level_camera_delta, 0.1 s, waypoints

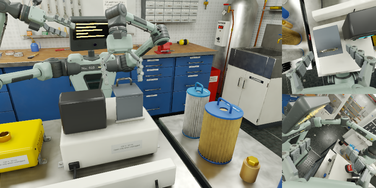R -308 93 881, 79 41 45, 59 -35 -73, 116. L -57 236 640, 13 91 -39, -95 0 -30, 108. Camera 450, 1 40 92, 100 -1 0

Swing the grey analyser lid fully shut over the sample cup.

R500500500 L492465523499501499508
